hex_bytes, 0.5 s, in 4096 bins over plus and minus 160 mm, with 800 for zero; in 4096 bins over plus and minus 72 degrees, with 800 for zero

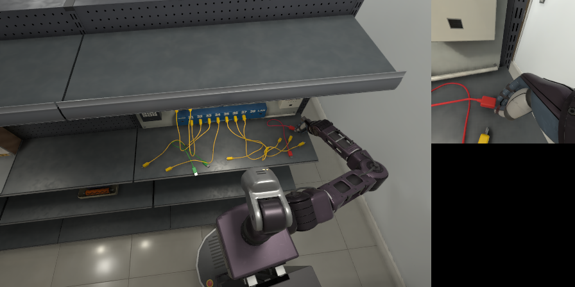R 419 933 627, -48 87 13, 56 19 81, 7, tips 12 27 105, 17 48 106, 3 45 105, -10 42 101, -23 43 92. Base. Camera 2001, -1 87 50, 100 1 0

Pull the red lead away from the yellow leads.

800800800800800800B1680878D8018038977FF80088D7FE7F68E18017FF8A87FF800800800
